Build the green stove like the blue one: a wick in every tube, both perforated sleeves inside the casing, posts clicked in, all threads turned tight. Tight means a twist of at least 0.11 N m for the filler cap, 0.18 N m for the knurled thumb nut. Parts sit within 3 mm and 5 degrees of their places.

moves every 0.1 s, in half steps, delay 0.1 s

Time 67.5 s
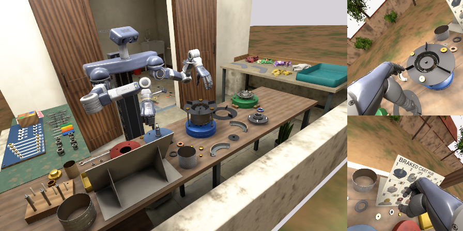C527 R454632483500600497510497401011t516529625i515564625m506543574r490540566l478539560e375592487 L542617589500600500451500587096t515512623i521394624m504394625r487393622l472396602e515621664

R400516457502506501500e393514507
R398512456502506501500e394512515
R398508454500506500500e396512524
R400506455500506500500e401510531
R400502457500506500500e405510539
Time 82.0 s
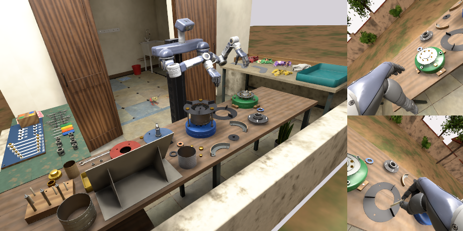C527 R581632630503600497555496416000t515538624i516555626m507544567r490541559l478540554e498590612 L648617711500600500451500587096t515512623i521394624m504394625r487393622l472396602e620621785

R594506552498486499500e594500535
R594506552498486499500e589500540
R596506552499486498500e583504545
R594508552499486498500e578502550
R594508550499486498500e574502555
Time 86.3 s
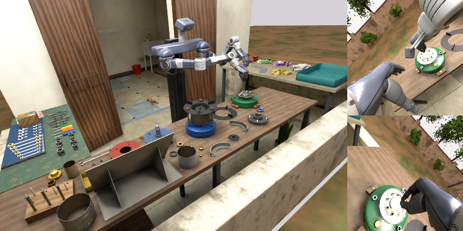C527 R641638662505599490577489437000t515540624i517552625m507544567r490542559l479540554e545591650 L647618711500600500451500587096t515512623i521394624m504394625r487393622l472396602e620621785

hold
hold
R496498501
hold
hold
Rt500499500i500501500m500500502r500500502l500500501
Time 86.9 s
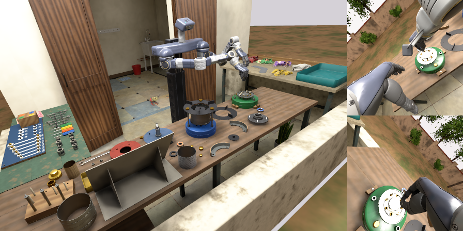C527 R641638662505599490577490437000t515540624i517552625m507544568r490541560l479540555e545591650 L647618711500600500451500587096t515512623i521394624m504394625r487393622l472396602e620621785

Rt500493501i499508501m500500504r500499504l500500503
Rt500489501i498513501m500500506r500499505l500500503
Rm500499504r500499503
Rm500500502r500500502l500500502
hold
Rl500499501
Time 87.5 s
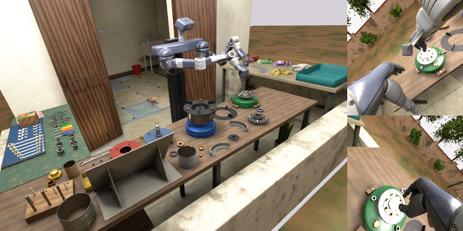C527 R641638662505599490577490437011t515528625i515565626m507544574r491540566l479540559e545591650 L647618711500600500451500587096t515512623i521394624m504394625r487393622l472396602e620621785

Rl500499501
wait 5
R490504491513498491500
R484508481525498484500
R480510474530498479500
R479512478530496479500
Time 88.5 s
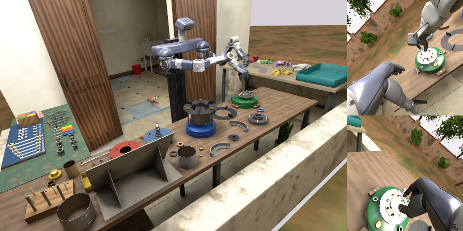C527 R639639659515599504577491437011t515528625i515565626m507544574r491540566l479539560e539596640 L647618711500600500451500587096t515512623i521394624m504394625r487393622l472396602e620621785

R481512478530496479500e448532440
R482512481530496479500
R481512478530496479500
R481512478532498480500
R481514478532498480500
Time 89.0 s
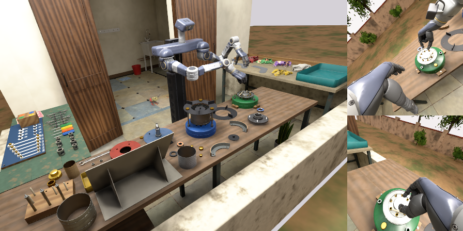C527 R636642654533589532577495437011t515528625i515565626m507544574r491540566l479539560e524607626 L648618711500600500451500587096t515512623i521394624m504394625r487393622l472396602e620621785

R481516478530496479500
R481518478530496479500
R481522478530496479500e449554490
R481526478530496479500
R481530476530496479500
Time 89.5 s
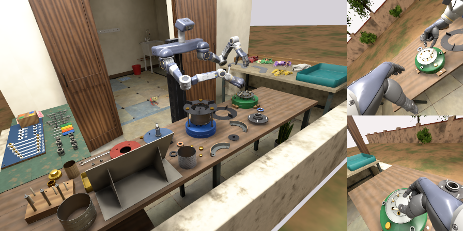C527 R632647649546568557579498439011t515528625i515565626m507544574r491540566l479539560e509622622 L647618711500600500451500587096t515512623i521394624m504394625r487393622l472396602e620621785

R480534476532496480500
R480536476530498479500
R481534476528498481500
R483530479526498482500
R489518489516498488500
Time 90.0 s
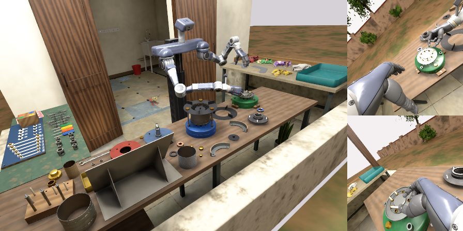C527 R628656643555540573580500440011t515528625i515565626m507544574r491540566l479539560e501640630 L647618711500600500451500587096t515512623i521394624m504394625r487393622l472396602e620621785

R494506498505498495500
hold
R498500501
R498498501500500500500
hold
R498500501
R501512504498498501500
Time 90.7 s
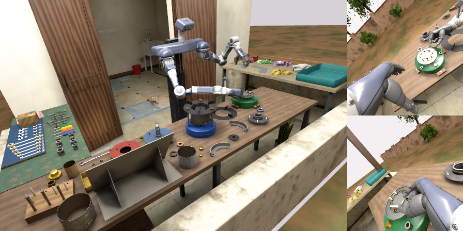C527 R627657642555537575580500441011t515528625i515565626m507544574r491540566l479539560e501642632 L647618711500600500451500587096t515512623i521394624m504394625r487393622l472396602e620621785

R504524509495494505500
R505528512493494504500
R506524510495496503500
R502522509
R499518504
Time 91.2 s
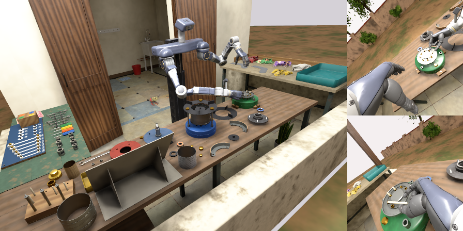C527 R629664645551542575583500444011t515528625i515565626m507544574r491540566l479539560e504643634 L648618711500600500451500587096t515512623i521394624m504394625r487393622l472396602e620621785

R497510503
R498504501
hold
Ri500501499
Rt497499499
hold
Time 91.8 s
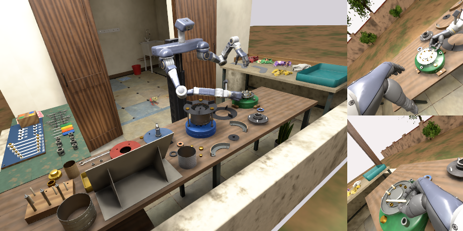C527 R629665645551542575583500444010t517529625i515565625m507544574r491540566l479539560e504644635 L647618711500600500451500587096t515512623i521394624m504394625r487393622l472396602e620621785

Rt496499500
Rt497500500
Rt498503501i500497501
hold
Rt498504500i500496500
Rt498506500i501494500
